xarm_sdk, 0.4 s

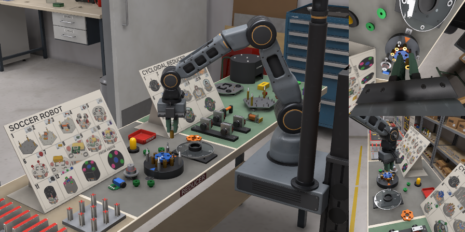R 425 205 148, 0 0 -100, -91 -42 1, 13. Base. Camera -544 1677 899, 51 -78 -37, -84 -54 -2
arm.set_servo_cartesian([425.3, 205.0, 147.5, 179.7, -0.1, -65.2])
arm.set_gripper_position(113)
base.move(0.0, 0.0, 0.0)

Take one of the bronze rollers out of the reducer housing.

arm.set_servo_cartesian([458.8, 189.6, 140.6, 179.6, 0.3, -11.1])
arm.set_gripper_position(92)
